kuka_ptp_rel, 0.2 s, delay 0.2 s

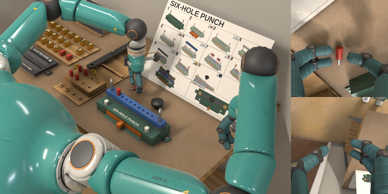R joints 152 112 -93 111 -66 112 109, 381 -413 213, 0 0 -100, -25 97 0, 40, tips 0 -29 146, 12 28 146, -12 28 146. L joints 123 56 -88 95 -79 80 -59, 539 107 12, 0 -1 -100, -56 -83 0, 24, tips 0 21 129, 12 -20 130, -12 -20 130. Torso joints 348. Base. Camera -252 -721 909, 55 54 -64, 71 -71 1

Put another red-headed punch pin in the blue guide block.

R: GRIP(40.3)
L: PTP_REL {A1 -0.06, A2 0.00, A3 -0.02, A4 0.05, A5 -0.06, A6 -0.06, A7 0.03}
L: GRIP(24.6)
